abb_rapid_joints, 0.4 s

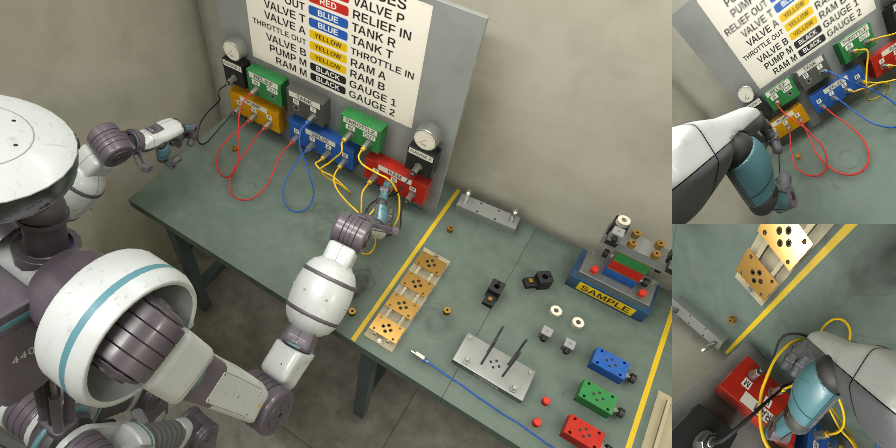R joints 31 12 0 109 18 -66 169, 795 -264 920, 97 23 -1, 1 -9 -100, 87, tips 21 2 154, 33 112 155, 9 108 155. L joints 17 33 -1 139 16 -74 26, 580 279 974, 34 -1 -94, -94 0 -34, 18, tips 24 -31 133, 25 -85 135, 9 -54 93. Torso joints 500. Base. Camera -68 -651 2067, 50 32 -80, 56 -83 2
T_ROB_R: MoveAbsJ [30.5,11.7,-0.1,109.2,17.9,-66.4,168.6], vmax, fine, tool0;
T_ROB_R: g_MoveTo 87.0;
T_ROB_R: Set_thumb [21.3,2.4,153.9];
T_ROB_R: Set_index [33.2,111.8,155.1];
T_ROB_R: Set_middle [9.0,107.7,154.7];
T_ROB_L: MoveAbsJ [16.7,33.5,-0.6,138.9,16.2,-74.4,26.0], vmax, fine, tool0;
T_ROB_L: g_MoveTo 18.3;
T_ROB_L: Set_thumb [23.7,-31.1,133.1];
T_ROB_L: Set_index [25.3,-85.2,135.1];
T_ROB_L: Set_middle [8.7,-54.3,92.7];
Set_torso [499.7];
Set_base [0.0,0.0,0.0];

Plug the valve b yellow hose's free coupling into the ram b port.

T_ROB_R: MoveAbsJ [30.7,11.3,-0.4,108.1,17.2,-65.9,168.5], vmax, fine, tool0;
T_ROB_R: g_MoveTo 61.1;
T_ROB_R: Set_thumb [21.4,14.3,153.4];
T_ROB_R: Set_index [33.2,95.9,155.1];
T_ROB_R: Set_middle [9.0,89.7,154.7];
T_ROB_L: g_MoveTo 18.6;
T_ROB_L: Set_thumb [23.7,-30.6,132.7];
T_ROB_L: Set_index [25.0,-85.6,135.2];
T_ROB_L: Set_middle [8.7,-54.4,92.8];
